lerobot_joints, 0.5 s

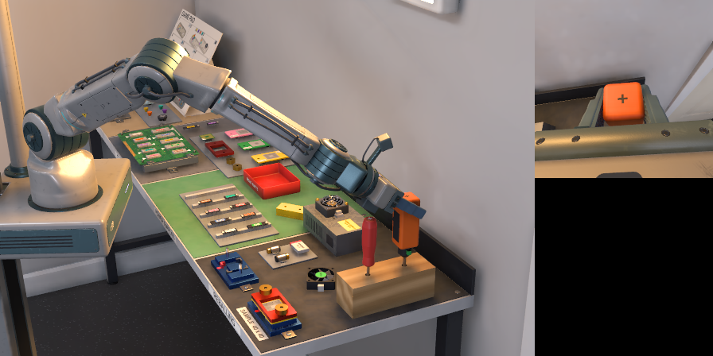R joints 40 56 29 76 52 20 84, 804 -188 200, 77 27 -57, 33 -94 1, 42. Torso joints 586. Base. Camera 556 -1690 943, -2 91 -41, 100 1 -3
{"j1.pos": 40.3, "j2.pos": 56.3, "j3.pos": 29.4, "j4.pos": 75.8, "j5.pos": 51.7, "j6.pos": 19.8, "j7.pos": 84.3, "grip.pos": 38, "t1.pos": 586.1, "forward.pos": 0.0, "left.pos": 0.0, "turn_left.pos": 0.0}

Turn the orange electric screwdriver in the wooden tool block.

{"j1.pos": 45.4, "j2.pos": 57.6, "j3.pos": 44.3, "j4.pos": 84.2, "j5.pos": 58.4, "j6.pos": -10.4, "j7.pos": 83.5, "grip.pos": 29, "t1.pos": 586.0, "forward.pos": -0.1, "left.pos": 0.0, "turn_left.pos": 0.0}
